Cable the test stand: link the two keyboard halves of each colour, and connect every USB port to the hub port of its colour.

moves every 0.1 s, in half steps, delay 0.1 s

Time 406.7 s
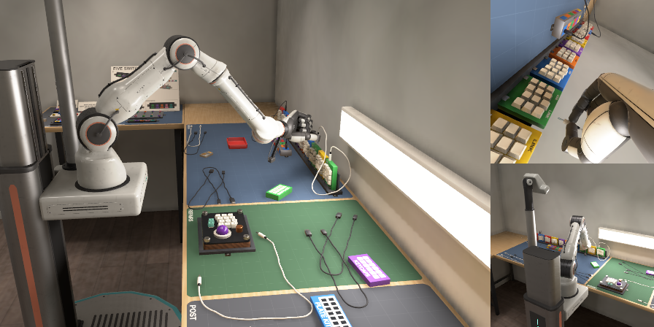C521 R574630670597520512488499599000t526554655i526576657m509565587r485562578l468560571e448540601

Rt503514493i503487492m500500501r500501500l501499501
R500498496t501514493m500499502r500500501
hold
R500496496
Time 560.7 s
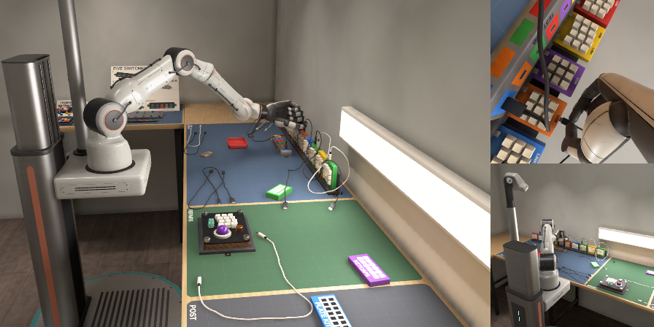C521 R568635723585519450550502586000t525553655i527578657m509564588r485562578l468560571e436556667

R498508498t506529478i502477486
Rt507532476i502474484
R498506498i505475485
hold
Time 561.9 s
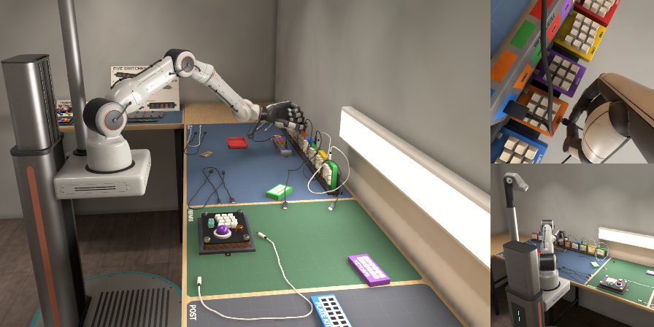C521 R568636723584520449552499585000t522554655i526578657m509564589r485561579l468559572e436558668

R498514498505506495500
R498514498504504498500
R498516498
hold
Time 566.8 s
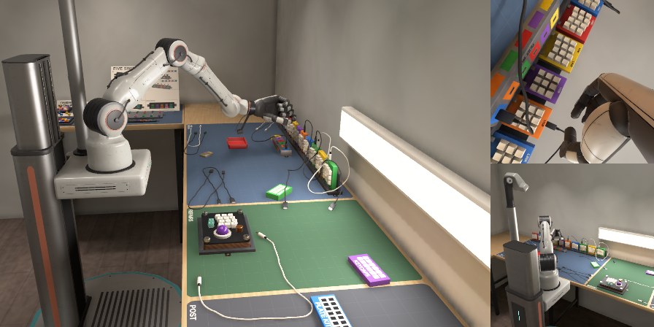C521 R554629728587520455547497588010t524544655i525589657m509562605r486557593l469556584e429548667

R442486435509492509500
R449490414520490514500
R460494404528492517500
R468500401532494518500
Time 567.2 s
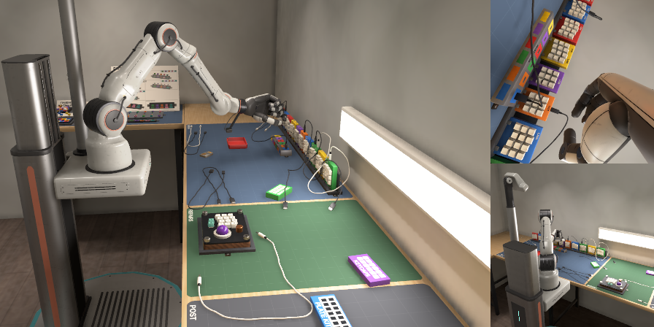C521 R542627714588531465540491591012t524543655i524591657m509562605r486557593l469556584e423532656

R474502402533498520500
R482504403533500520500
R486506405533502520500
R488508405531506522500
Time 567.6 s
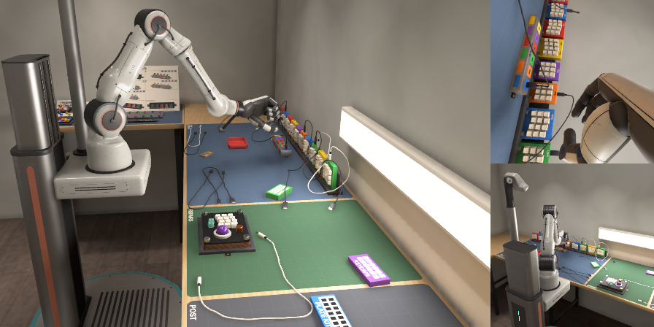C521 R537629694583550477540474588013t524543655i524591657m509562605r486557593l469556584e418522641

R491508406531508522500
R491508410531508522500
R493508408529510523500
R495506410527512523500
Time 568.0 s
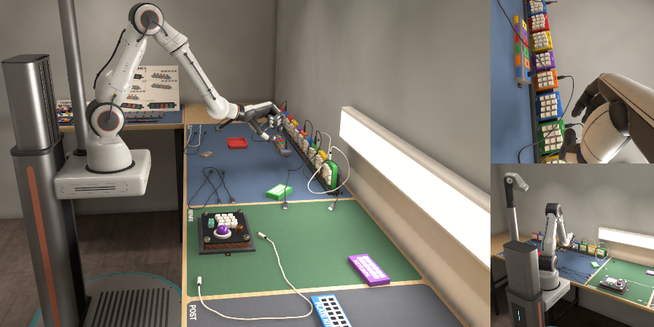C521 R534632675573568488549462578013t524542655i524591657m509562605r486557593l469556584e416517629

R495508410527512523500
R495510410527514523500
R497510412527516523500
R498510414525518523500
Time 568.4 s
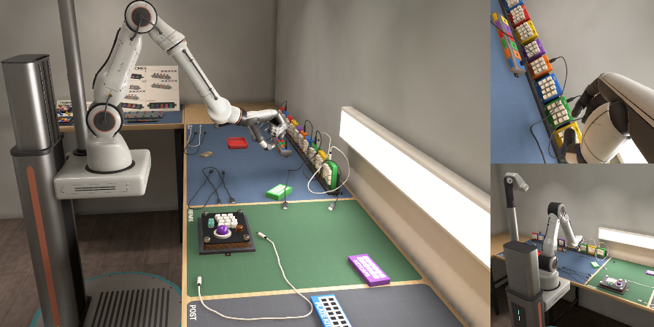C521 R533635656559581497563457564013t524542655i524591657m509562605r486557593l469556584e414514620

R498512414523518523500
R500510413523518523500
R501510411523520523500
R499512409521522522500
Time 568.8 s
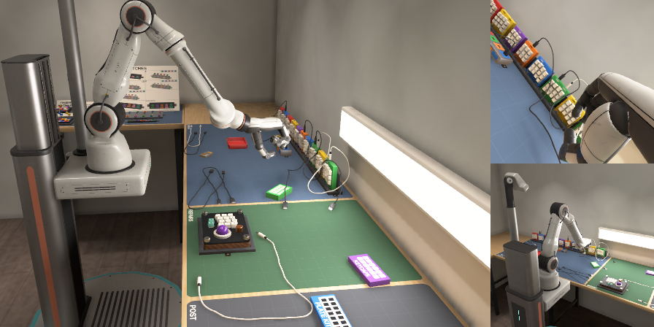C521 R532638638544590506578459547013t524542655i524591657m509562605r486557593l469556584e413514613

R499514409519522522500
R499514411519524524500
R501514411519524522500
R501514409517526520500
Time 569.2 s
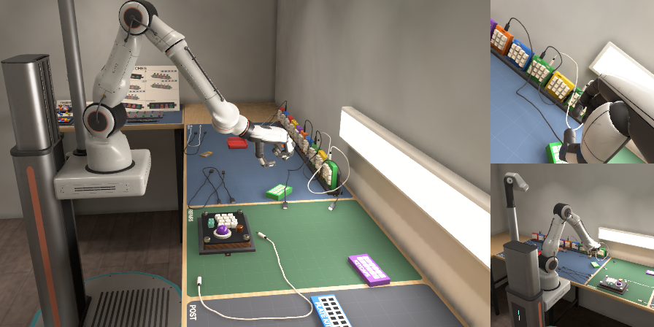C521 R531642618530594514591467527013t524542655i524591657m509562605r486557593l469556584e415515607

R499516407515526522500
R499518409513528523500
R501518409513530521500
R501520409512530519500
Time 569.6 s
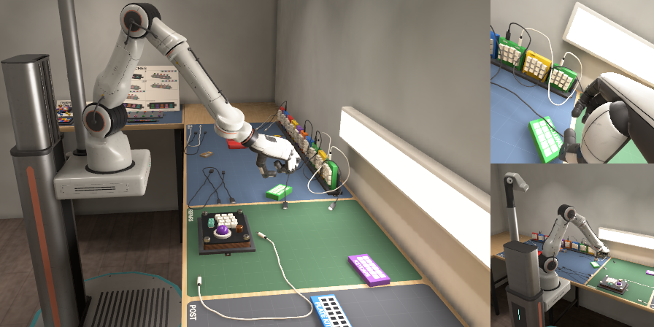C521 R530647599518596521598481504013t524542655i524591657m509562605r486557593l469556584e418517600

R503522407510530519500
R501526409508530519500
R502530417506528515500
R500532437503520510500
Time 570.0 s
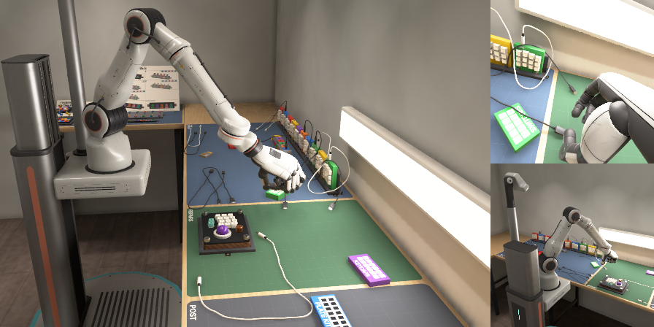C521 R530653579509596527598496481013t524542655i524591657m509562605r486557593l469556584e422520593

R499530460501510506500
R500516480
R500502496498502500500
hold
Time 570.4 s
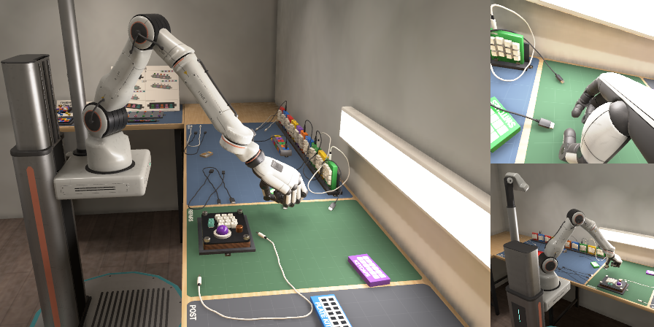C521 R531658571507596528597500474013t524542655i524591657m509562605r486557593l469556584e426524589

hold
hold
hold
R498498502
R498498504
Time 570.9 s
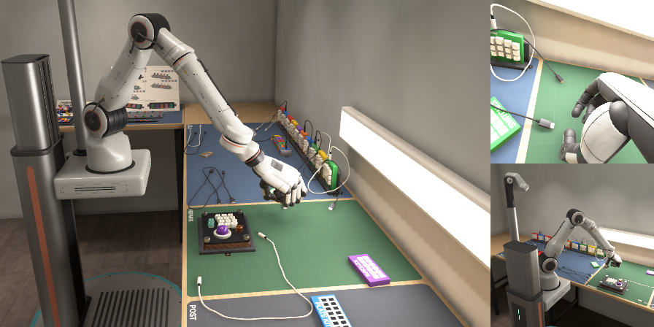C521 R531658571507596527596500474013t524542655i524591657m509562605r486557593l469556584e426524589

hold
hold
hold
R501504522498494500500
R505510544496486500500
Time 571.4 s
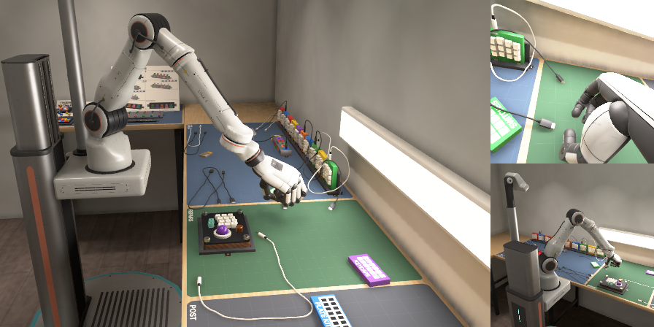C521 R531658571507596527596500474013t524542655i524591657m509562605r486557593l469556584e426524589

R509518553494484501500
R508524549496484500500
R504528536496484500500
R502528520496486500500
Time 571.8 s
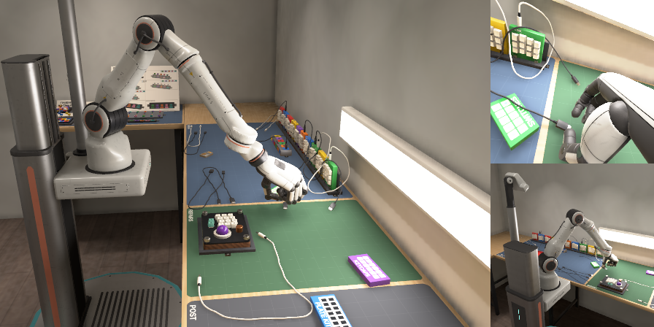C521 R532662581504597524599500484013t524542655i524591657m509562605r486557593l469556584e430525592

R501524508
R498518504500498498500
R498512502
R498508500
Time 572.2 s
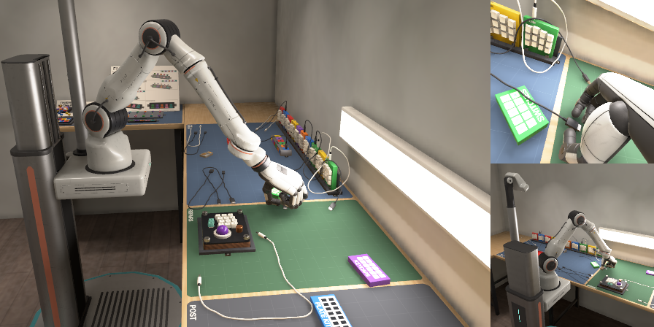C521 R533668584502597523600500491013t524542655i524591657m509562605r486557593l469556584e433528591

hold
hold
R498502500
R498500500
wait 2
Rt499505500i500497500
Rt500507500i501495500
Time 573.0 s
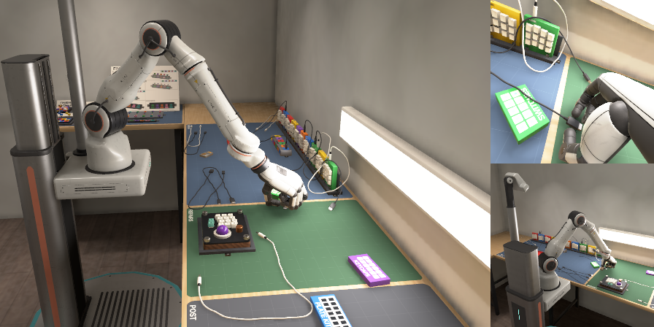C521 R533668584502597523600500491012t525543654i524591657m509562605r486557593l469556584e434529591

hold
Ri500495500
Ri500495500
Rt500501500
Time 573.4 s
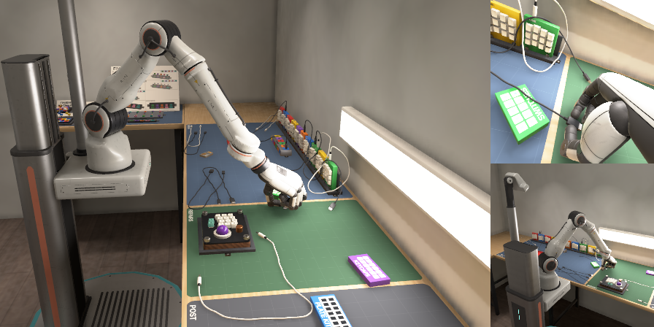C521 R533668584502597523600500491003t525549654i525586656m509562605r486557593l469556584e434529591

Rt500497500i500499500
Rt500500499i500498499m500500499l501500500
Rt500503498i501496498m500500496r500500496l501500497
Rt500506498i501494497m500500495l501501496
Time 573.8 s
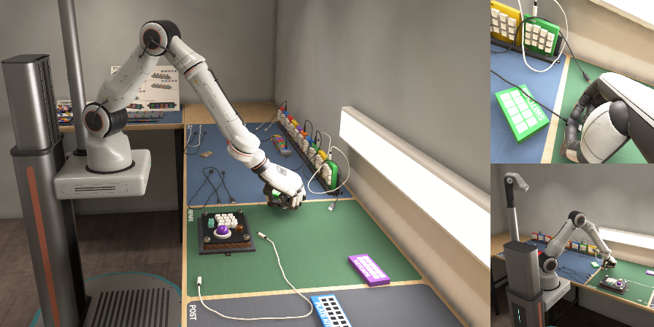C521 R533669584502597523600500491003t525548654i525583656m509562604r486557593l470556584e434529591

Rm500500495r500500496
Ri501496499m500500496r500500496l501501497
Rt500502500i500498500m500500496r500501496l501501497
Rm500500496r500501496l500501497
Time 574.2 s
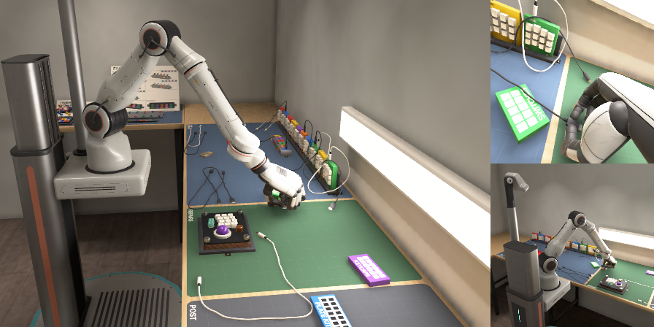C521 R533669584502597523600500491001t524550654i526582656m509562598r486557588l470557579e434529591

Rm500500496r500501496l500501497
Rm500501497r500501497
R498498500m500501499r500502499
R498492500t501505498i501494497r499501499
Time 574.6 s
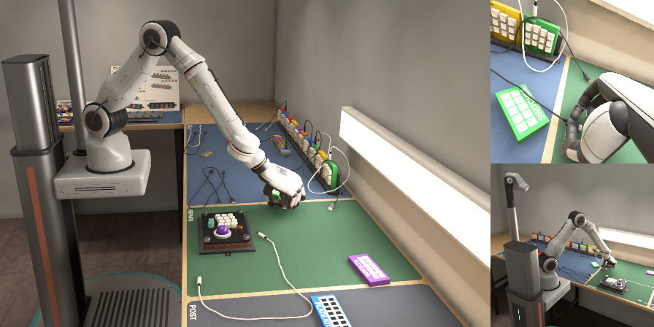C521 R533669584502597523600500491001t524550654i526582656m509563593r486558583l469558575e434529591

R498484500t501508497i501492496m500501498r499501498l500500499
R498476500m500501497r499501497l500501498
R498470500t501509497m500501497l500501498
R496462502500498498500i501492497r500502498
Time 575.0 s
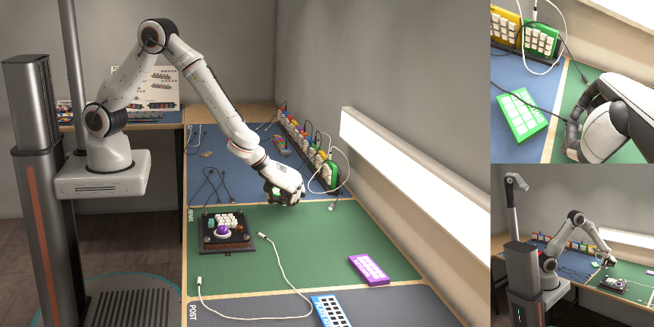C521 R533665584502597523600500491001t525550654i526581656m509564591r485560581l469559574e432527592

R495452509500500496500m500500499l500500499
R488438520499510494500m500500499
R484430530499520494500i502491496
R477432541500528496500t502511495i502491495r500500499
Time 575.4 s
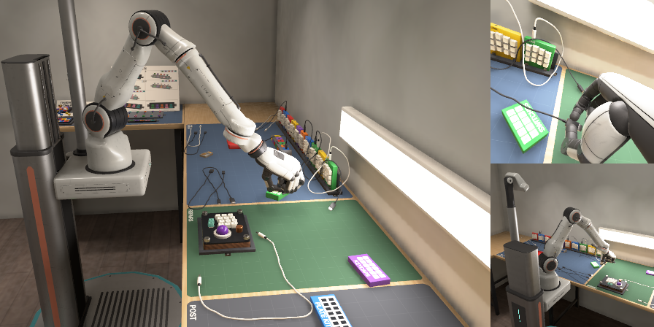C521 R532654587507597522599496486000t524551655i526580656m509564589r486561580l468559573e425522595

R474442550502534500500t502513493i502490495
R471454556504536500500t502515492i502489494
R473464556504536500500t502517490i502487493
R469476558506534501500t503519489i503485492
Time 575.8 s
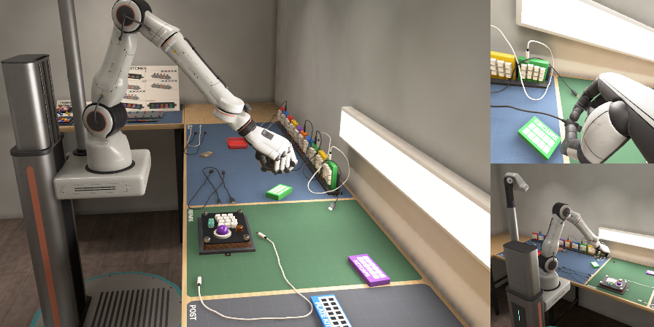C521 R527641598515597521592494461000t524551655i526579655m509564589r486561579l468559573e411513605

R467484562506534501500
R466492565506536503500i503486493
R468498566507536505500
R468506566507534507500
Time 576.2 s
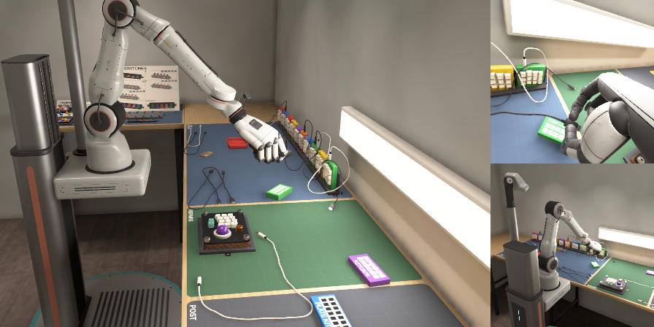C521 R521637611520596521578497437000t525550655i529579655m509564589r486561579l468559572e401510612

R468510564507534507500
R468514566505536507500
R470520566503536508500
R470526566503534510500t504520488
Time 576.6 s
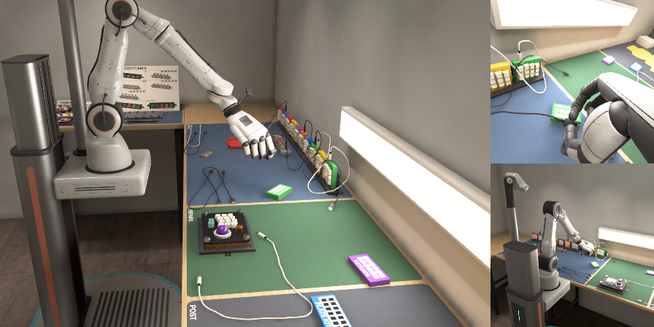C521 R514638625523596518557502418000t524550656i529579655m509564589r486561579l468559572e400509617

R471532562501534512500
R473536560499534510500
R475540559499534510500
R475544557497534510500
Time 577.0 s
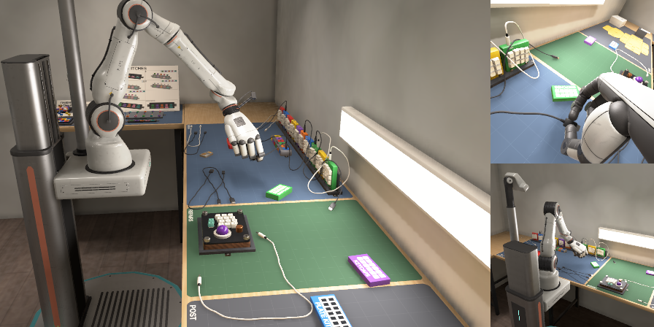C521 R508645639521597512533504406000t524550656i529579655m509564589r486561579l468559572e407513625

R476546553495534511500
R478550549495534511500
R481552545495530509500t505521487
R486548532495516507500
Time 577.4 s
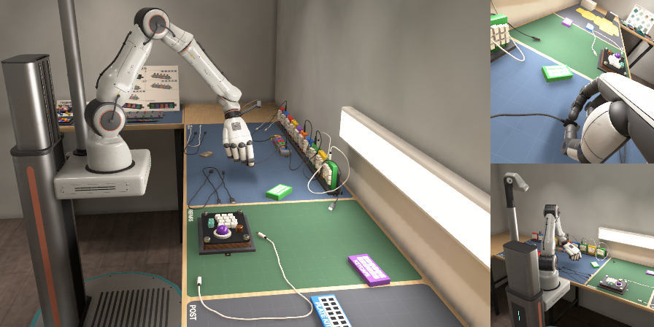C521 R503656650517598503507502400000t524550656i529579655m509564589r486561579l468559572e419520637

R490538519497502506500
R495520507
Rt505519488i499488495
R500498498t505515490i498492497m500500499r500501499l501501499
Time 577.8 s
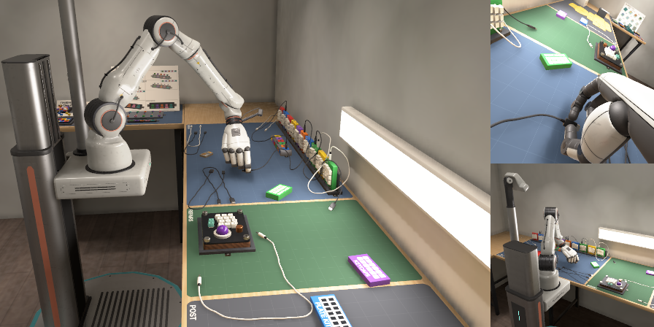C521 R501663653514599500504499400000t525550656i529579655m509564589r486561579l468559572e425527644

Rt504510493i498496499m500501498
Rm500500499
Ri500497500
Rt501510494l500499500
